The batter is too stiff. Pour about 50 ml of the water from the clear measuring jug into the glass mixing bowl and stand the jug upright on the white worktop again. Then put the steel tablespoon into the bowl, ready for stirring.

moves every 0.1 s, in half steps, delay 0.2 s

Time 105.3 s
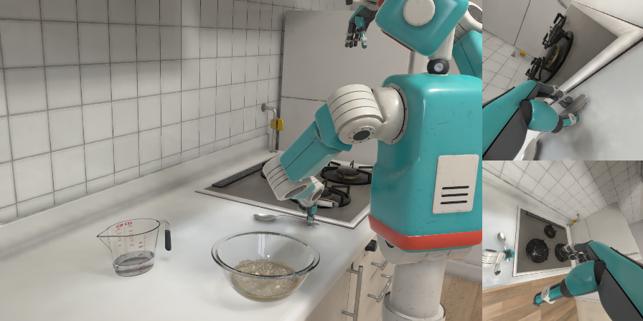C515 R565504528500600500477500597063t510492581i514569582m503570583r492570580l481569568e616493511 L551622555503598517481518403012t509483583i516461583m505460583r493473544l486474540e525571487

Lt501492498i499503499m499503498
Lt502486495i499504498m499506497r500500499l500500499
Lt502486495m499507497r500500498l500500498
L500504496t501491497i499505498
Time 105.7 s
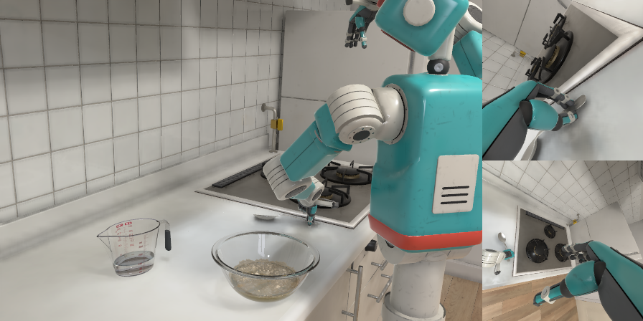C515 R565504528500600500477500597063t510492581i514569582m503570583r492570580l481569568e616493511 L551622555503598517481518403007t509480583i516466583m504461583r493473544l486474540e525571487

R502498495 Lm500506498r500500498
Lt501493498i498506497m500507497r500500498l501500498
Lt501492498i498507497m500508497
Lt501490497i498507497r500500498
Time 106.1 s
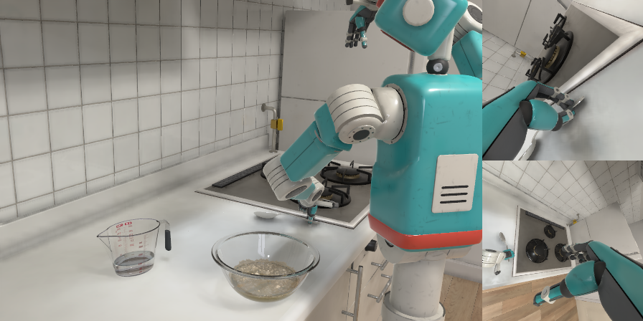C515 R565504529500600500477500597063t510492581i514569582m503570583r492570580l481569568e616493510 L551623556504598518481518404002t509476581i516466582m504463582r493473541l486474537e525571487

L500496496t502489496
L500490496t502487495i498506497m499507497l500499499
L500476496t502486494i498507497m498508496r500499499
L501460497t503484493i498508496
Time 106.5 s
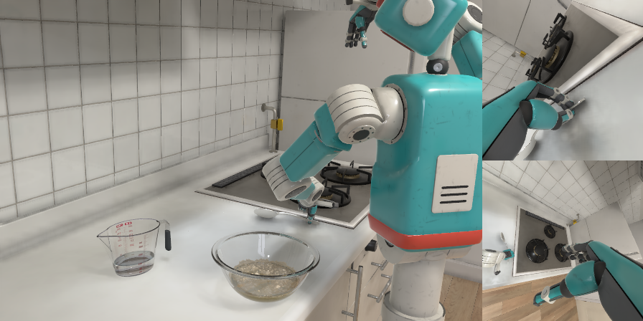C515 R565504529500600500477500597063t510492581i514569582m503570583r492570580l481569568e616493510 L551622555503598518481518403000t509475581i515468581m505466582r493473539l486474536e525571487

L497446499t503483492i499509496m499508495r500499499l500500499
L496434500
L493422499e468464508
L493418499i499511494m501507496r500499499l500499499e469460510
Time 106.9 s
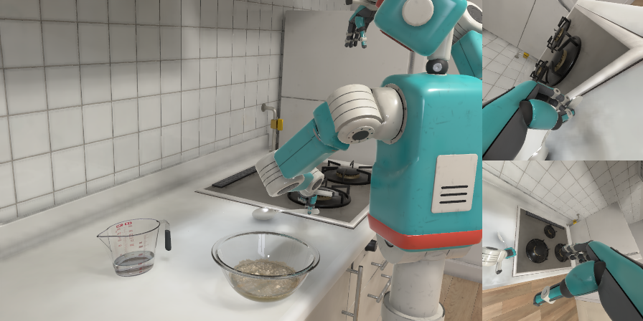C515 R565504528500600500477500597063t510492581i514569582m503570583r492570580l481569568e616493510 L550612556503598518481518403000t509475581i513468582m502467581r493472538l486473535e520568486

L491420500
L493426499
L495442498t501483492i498510495r500500499
L497462499
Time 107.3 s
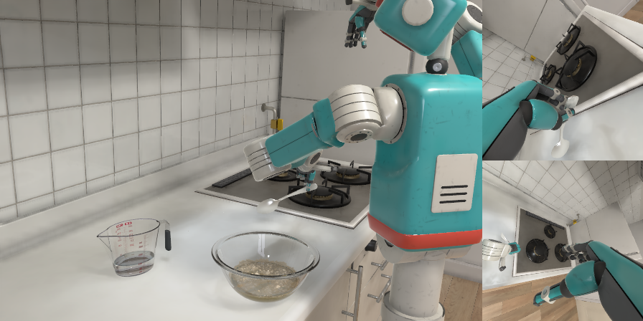C515 R565504528500600500477500597063t510492581i514569582m503570583r492570580l481569568e617493510 L548597556503598518481518403000t509475581i515468582m502467581r494471537l486472534e515562487

L499480498
hold
hold
L504500498
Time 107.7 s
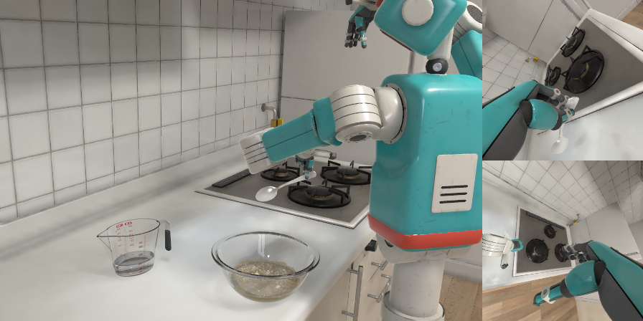C515 R565504528500600500477500597063t510492581i514569582m503570583r492570580l481569568e617493510 L547591556503598517481518403000t508475581i515469582m502467582r494471537l486472534e512558488

hold
L502496495500502500500
L496492488500506500500
L488486477500512500500
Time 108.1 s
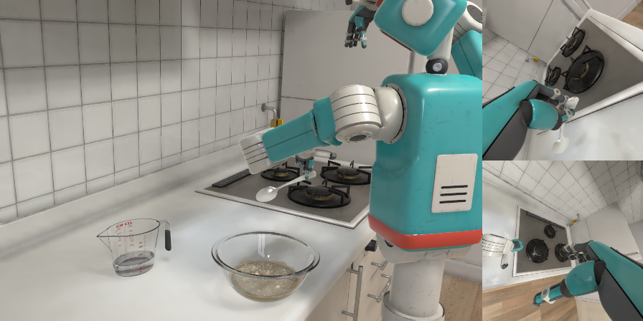C515 R565504528500600500477500597063t510492581i514569582m503570583r492570580l481569568e617493510 L547591556504598517481518403000t508475581i515469582m502467582r494472537l486472534e512558488

L479478464500518500500
L468470449500524500500
L460466437500530500500
L457464432502534499500
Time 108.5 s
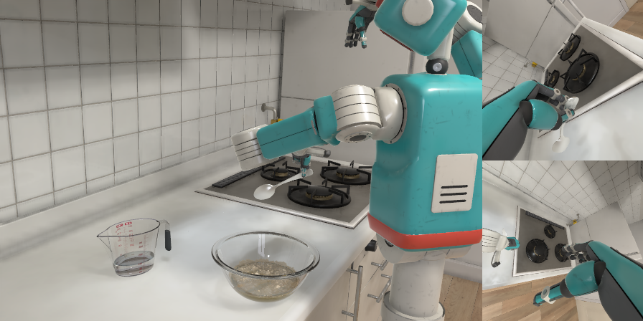C515 R565504528500600500477500597063t510492581i514569582m503570583r492570580l481569568e617493510 L544587551506598517471518406000t508475581i515469582m502467582r494472537l486472534e508556484

L458466429499536498500
L460468428499536498500
L463470429499536498500
L463472427500536500500t501483493m501508495
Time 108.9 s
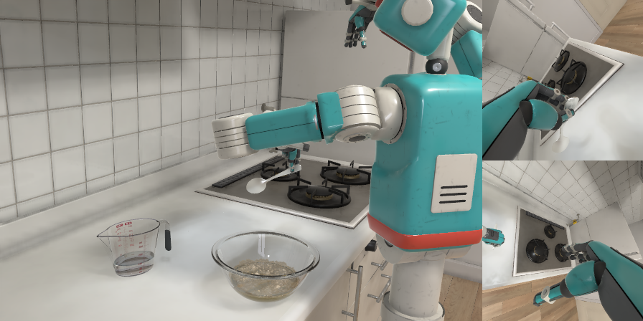C515 R564504528500600500477500597063t510492581i514569582m503570583r492570580l481569568e617493510 L534580537510598515450518416000t508475581i515469582m502467582r494472537l486472534e498547471

L465474426500538500500
L467476425499538498500
L467478425499538498500
L470480426499536498500
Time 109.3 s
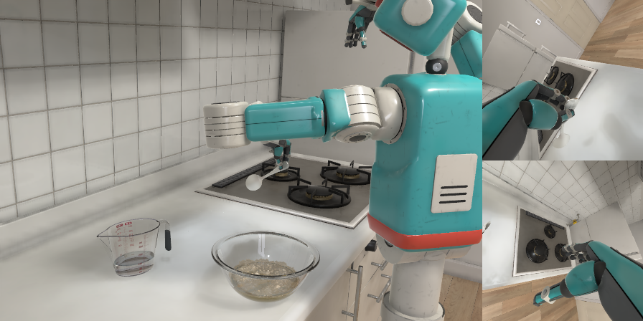C515 R565504528500600500477500597063t510492581i514569582m503570583r492570580l481569568e617493510 L525574520515598511427519434000t507475582i515470581m503467582r494472537l486472534e494537454

L471484425499536498500
L472486422501538497500
L472488422501538497500
L474490421500536500500
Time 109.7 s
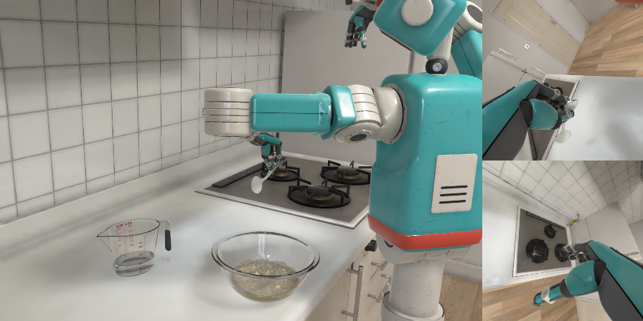C515 R565504528500600500477500597063t510492581i514569582m503570583r492570580l481569568e617493510 L518571504519598506413520455000t507475582i515470581m503467582r494472537l486472534e495530444

L476494420500536500500
L478496419497536499500
L479498421497538499500
L480500420500538500500t503482492i498508496
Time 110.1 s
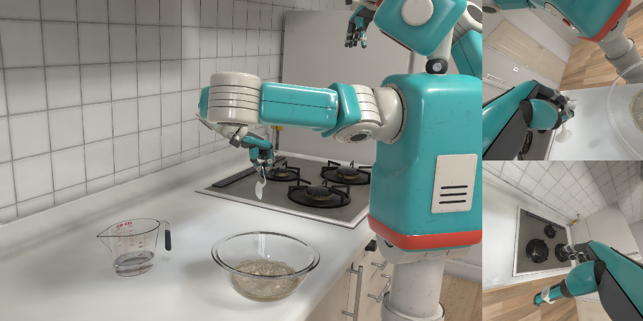C515 R565504528500600500477500597063t510492581i514569582m503570583r492570580l481569568e617493511 L512570487521598501404521479000t507475582i515470581m503467582r494472537l486472534e498524437

L481504417500536500500e512490476
L483506416497536499500
L483508416497536499500
L486512417498536501500
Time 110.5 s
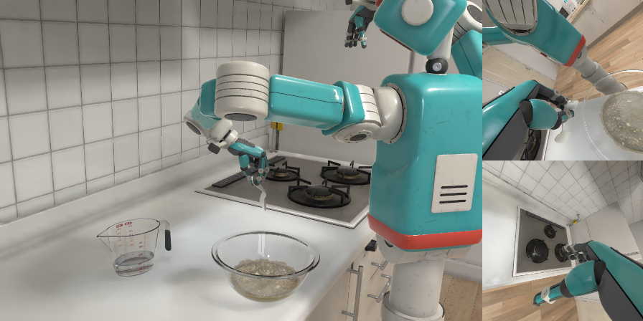C515 R565504528500600500477500597063t510492581i514569582m503570583r492570580l481569568e617493511 L508570470521598494402521505000t507475582i514470582m503467582r494472537l486472534e501521431

L487512416498536501500
L490512421500534500500
L491512432499530498500
L495510448498522501500
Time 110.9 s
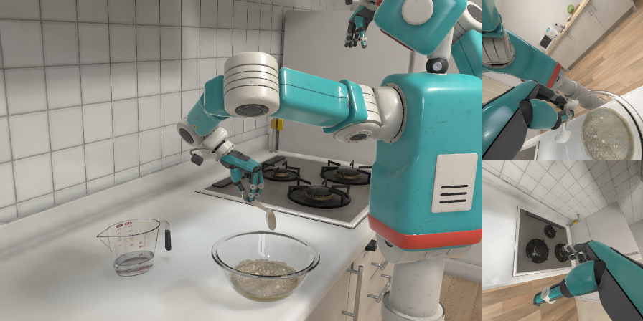C515 R565504528500600500477500597063t510492581i514569582m503570583r492570580l481569568e617493511 L504573453519597489407522529000t507475582i514470582m503467582r494472537l486472534e504518427

L497506465498514501500
L500504479500508500500
hold
hold
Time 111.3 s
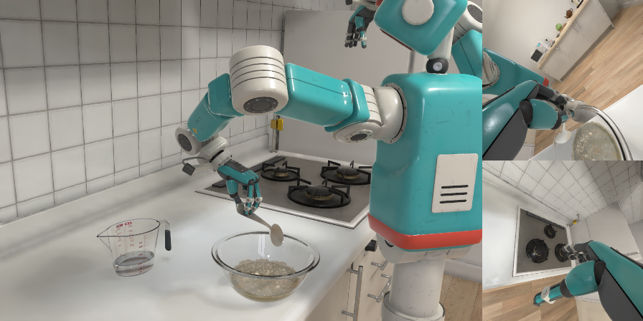C515 R565504528500600500477500597063t510492581i514569582m503570583r492570580l481569568e617493511 L503575445518597486411522540000t507475582i514470582m503467582r494472537l486472534e506517425

Lt504482492i498508495
hold
hold
L502506499
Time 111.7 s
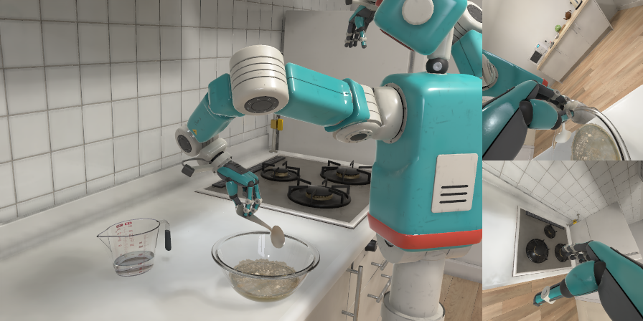C515 R565504528500600500477500597063t510492581i514569582m503570583r492570580l481569568e617493511 L503575445518597486411522540000t507475582i515470581m503467582r494472537l486472534e506517425

L502518499502496499500i497506497
L504534498503492501500
L504546500503490501500
L503556501504488500500t505482492i498508495
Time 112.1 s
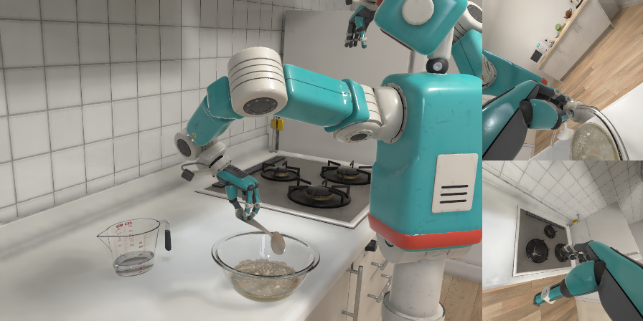C515 R565504528500600500477500597063t510492581i514569582m503570583r492570580l481569568e617493511 L503579445518597487410522538000t507475582i515470581m503467582r494472537l486472534e505518426

L503560501504486500500
L504556498504488500500
L504548498502492499500
L502536499502496499500
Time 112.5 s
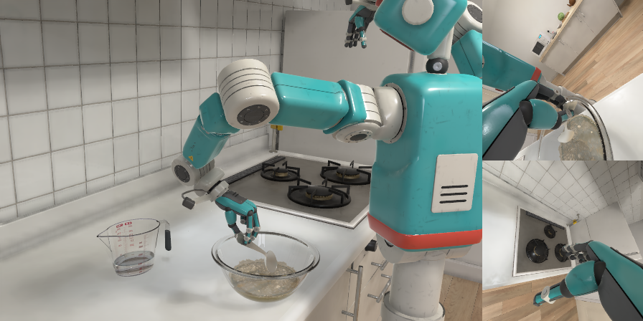C515 R565504528500600500477500597063t510492581i514569582m503570583r492570580l481569568e617493511 L503591445520598491407521530000t507475582i513469581m503467582r494472537l486472534e501523430

L503526501
L504516498501498502500
L504508498t503486494i500507496m500506496
L504502498t501495499i500502499m500502499
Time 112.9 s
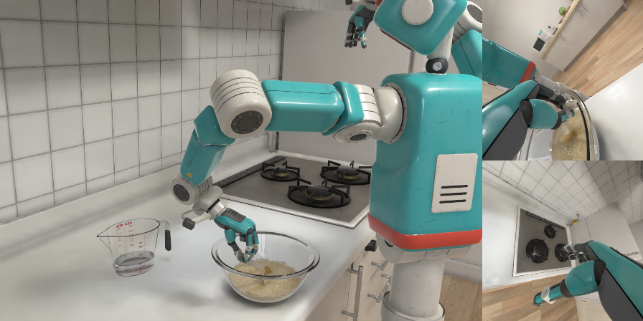C515 R565504528500600500477500597063t510492581i514569582m503570583r492570580l481569568e617493511 L503598445520598492407522529000t507475582i513469581m503467582r494472537l486472534e499526432

Lt500501500i500499500m500499500
Lt500503500i501497500m500496500
Lt500504499i500495500m500495500
Lt502512500i501484501m500487501r500501503l500501502
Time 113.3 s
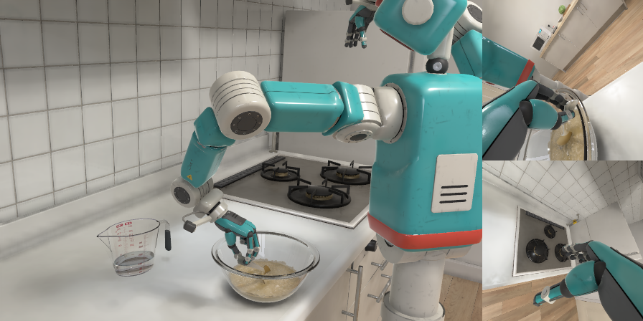C515 R565504528500600500477500597063t510492581i514569582m503570583r492570580l481569568e617493511 L503598445520598492406521528000t507477582i513468581m503466582r494471537l486472534e499527433

Lt502509500i502486502m501488501r500501502l501502503
Lt502506500r500501504l500501503
Lm501496500
Lt501500500i501499500l500500501
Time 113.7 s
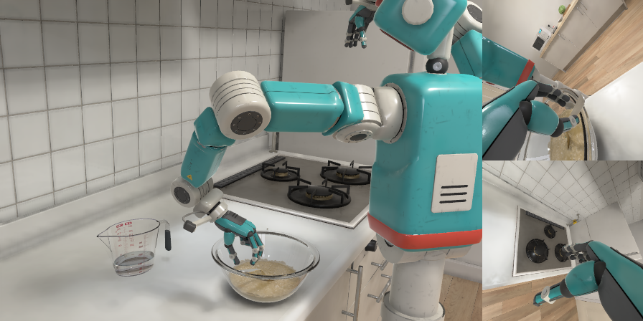C515 R565504528500600500477500597063t510492581i514569582m503570583r492570580l481569568e617493511 L503598445520598492406521528023t509486582i514454583m503454583r494472539l486474536e499527433

Li501499500r500500501l500500501
Lr500501502l501501502
Lr500500501l500500501
Lr500500501l500500501
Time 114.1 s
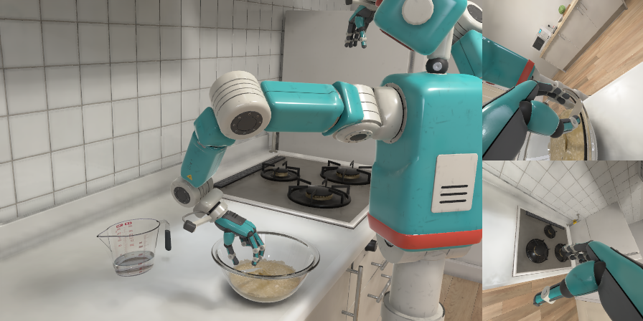C515 R565504528500600500477500597063t510492581i514569582m503570583r492570580l481569568e617493511 L503598445520598492406521528026t510487582i515452583m504451583r494473542l486474538e499527433

Lr500500501l500500501
hold
hold
hold
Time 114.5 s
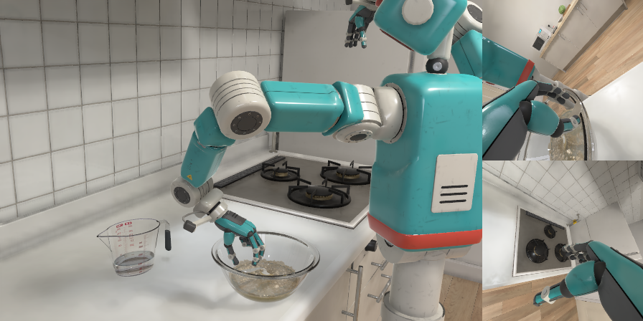C515 R565504528500600500477500597063t510492581i514569582m503570583r492570580l481569568e617493511 L503598445520598492406521528026t510487582i516452583m504451583r494473543l486474539e499527433

L502492499t500501500i500499500
L500484500t500502500i500498500m500498500
L497470499
L495458496t500503500i500497500m500497500
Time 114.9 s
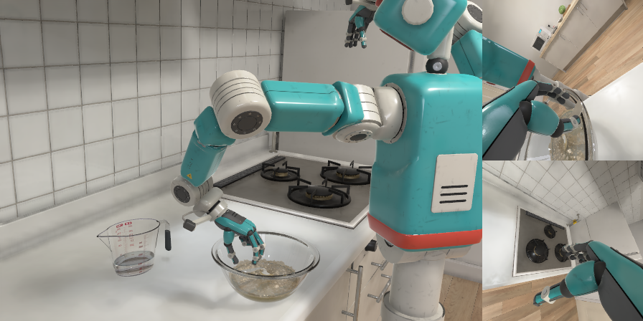C515 R565504528500600500477500597063t510492581i514569582m503570583r492570580l481569568e617493511 L503597445520598492406521528027t510487582i516451583m504451583r494473543l486474539e499526432

L493448488
L489444479t500504500i500496500m500496500
L485442467
L485444463t501504500i500497500m500497500
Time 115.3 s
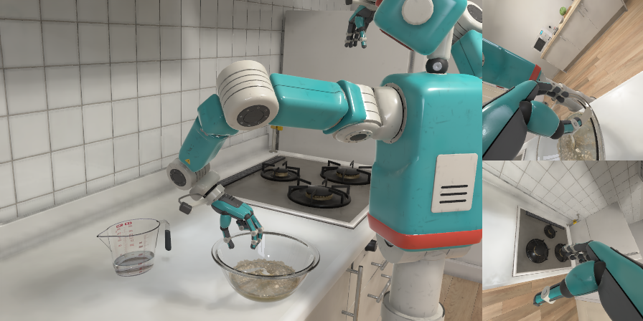C515 R565504528500600500477500597063t510492581i514569582m503570583r492570580l481569568e617493511 L501588444520598493406521528032t509490582i516448583m504448583r494473543l486474539e502522429

L488456468
L493470479
L497486490
hold
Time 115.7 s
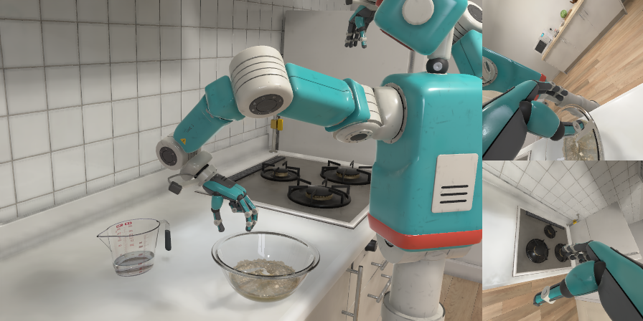C515 R565504528500600500477500597063t510492581i514569582m503570583r492570580l481569568e617493511 L498578437520598493406521528040t510494582i516445583m504445583r494473543l486474539e507516424

hold
L504498498
hold
hold
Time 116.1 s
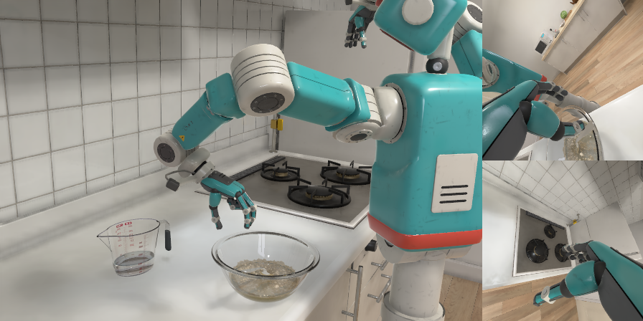C515 R565504528500600500477500597063t510492581i514569582m503570583r492570580l481569568e617493511 L497577437520598492406521528040t510494582i516445583m504445583r494473543l486474539e507516424

hold
hold
hold
hold
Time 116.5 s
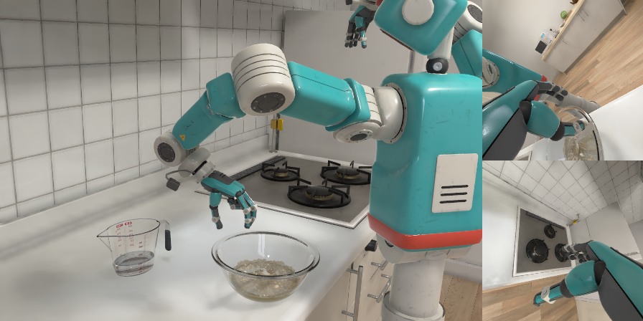C515 R565504528500600500477500597063t510492581i514569582m503570583r492570580l481569568e617493511 L497577437520598492406521528040t510494582i516445583m504445583r494473543l486474539e507516424

hold
hold
hold
hold
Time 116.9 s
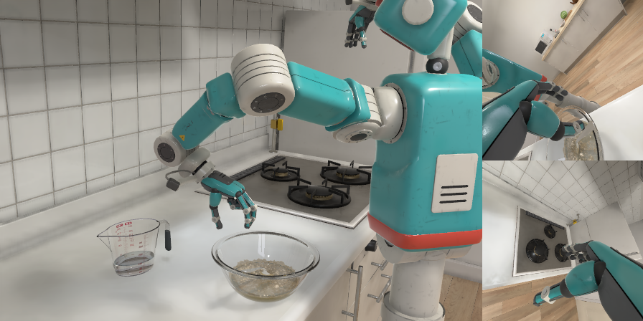C515 R565504528500600500477500597063t510492581i514569582m503570583r492570580l481569568e617493511 L497577437520598492406521528040t510494582i516445583m504445583r494473543l486474539e507516424

hold
hold
hold
hold
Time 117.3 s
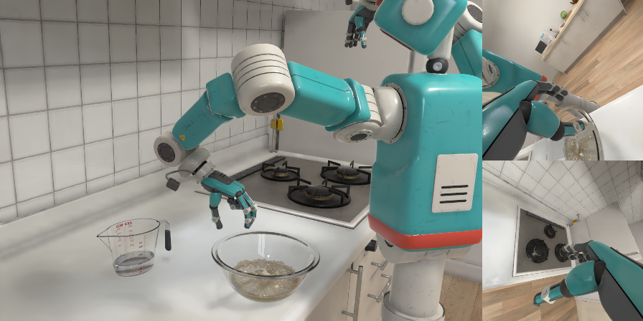C515 R565504528500600500477500597063t510492581i514569582m503570583r492570580l481569568e617493511 L497577437520598492406521528040t510494582i516445583m504445583r494473543l486474539e507516424

done
